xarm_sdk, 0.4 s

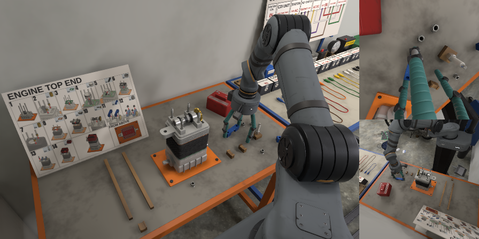R 521 -333 13, 0 1 -100, -30 -96 -1, 93. Base. Camera 36 242 684, 65 -39 -65, -50 -87 2
arm.set_servo_cartesian([521.1, -332.7, 12.9, -179.7, 0.0, -17.2])
arm.set_gripper_position(616)
base.move(0.0, 0.0, 0.0)

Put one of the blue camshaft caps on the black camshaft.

arm.set_servo_cartesian([521.2, -332.2, 20.0, -179.7, 0.0, -17.0])
arm.set_gripper_position(553)
base.move(0.0, -0.1, 0.0)
